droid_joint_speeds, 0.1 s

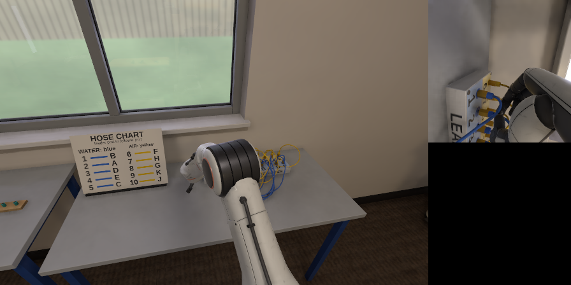R joints -12 41 95 -123 42 58, 827 -19 86, 31 -76 -56, 93 36 4, 0, tips 24 56 155, 27 74 157, 9 62 104, -14 57 93, -30 55 83. Torso joints 469. Base. Camera 30 141 774, 82 -15 -56, -18 -98 0

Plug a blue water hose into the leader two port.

[0.00, 0.03, 0.00, -0.03, 0.01, 0.03, 1.00, 0.002, 0.026, -0.020, 0.006, -0.023, -0.018, 0.001, 0.004, -0.012, 0.000, 0.000, -0.010, 0.003, 0.005, -0.010, -0.001, 0.000, 0.000, 0.00]
